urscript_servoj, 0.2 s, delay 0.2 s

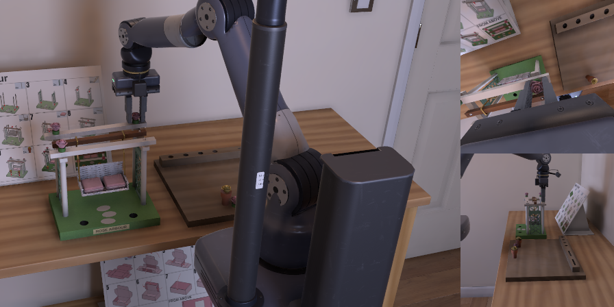R joints -21 47 62 0 71 21, 577 198 231, 0 0 -100, 1 -100 0, 23. Torso joints 567. Base. Camera -956 584 1021, 80 -34 -49, -35 -93 8
servoj([-0.3656, 0.8149, 1.0903, 0.0004, 1.2356, 0.3579])
rq_move(202)
set_torso([0.567])
set_base([0.000, 0.000, 0.0000])

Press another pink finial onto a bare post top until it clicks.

servoj([-0.3658, 0.8238, 1.0941, 0.0008, 1.2289, 0.3581])
rq_move(252)
set_base([0.000, 0.000, 0.0005])
